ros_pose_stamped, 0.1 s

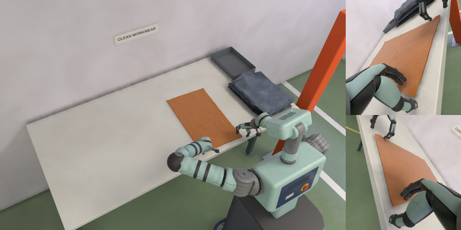R 456 -139 27, -1 -1 -100, 84 54 -1, 46, tips 12 10 104, 18 69 105, 3 68 105. L 475 144 27, -1 1 -100, -84 54 1, 45, tips 12 -10 105, 18 -68 105, 3 -68 105. Base. Camera -354 871 1554, 57 -34 -75, -49 -87 3
right_pose: {position: {x: 0.4561, y: -0.1389, z: 0.0267}, orientation: {x: -0.479, y: -0.878, z: 0.007, w: 0.002}}
right_gripper: {position: 0.0456}
right_thumb: {thumb_x: 0.0123, thumb_y: 0.0103, thumb_z: 0.1042}
right_index: {index_x: 0.0176, index_y: 0.0686, index_z: 0.1052}
right_middle: {middle_x: 0.0033, middle_y: 0.0683, middle_z: 0.1054}
left_pose: {position: {x: 0.4745, y: 0.1442, z: 0.0270}, orientation: {x: 0.479, y: -0.878, z: -0.005, w: 0.005}}
left_gripper: {position: 0.0454}
left_thumb: {thumb_x: 0.0122, thumb_y: -0.0101, thumb_z: 0.1047}
left_index: {index_x: 0.0177, index_y: -0.0680, index_z: 0.1052}
left_middle: {middle_x: 0.0032, middle_y: -0.0683, middle_z: 0.1053}
base: {forward: 0.0000, left: 0.0000, turn_left: 0.000}

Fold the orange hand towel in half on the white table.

right_pose: {position: {x: 0.4561, y: -0.1392, z: 0.0367}, orientation: {x: -0.479, y: -0.878, z: 0.007, w: 0.003}}
right_gripper: {position: 0.0459}
right_thumb: {thumb_x: 0.0125, thumb_y: 0.0100, thumb_z: 0.1042}
right_index: {index_x: 0.0175, index_y: 0.0688, index_z: 0.1052}
right_middle: {middle_x: 0.0034, middle_y: 0.0685, middle_z: 0.1054}
left_pose: {position: {x: 0.4746, y: 0.1440, z: 0.0369}, orientation: {x: 0.479, y: -0.878, z: -0.005, w: 0.005}}
left_gripper: {position: 0.0456}
left_thumb: {thumb_x: 0.0123, thumb_y: -0.0099, thumb_z: 0.1047}
left_index: {index_x: 0.0176, index_y: -0.0683, index_z: 0.1053}
left_middle: {middle_x: 0.0032, middle_y: -0.0684, middle_z: 0.1052}
base: {forward: -0.0002, left: 0.0001, turn_left: 0.000}
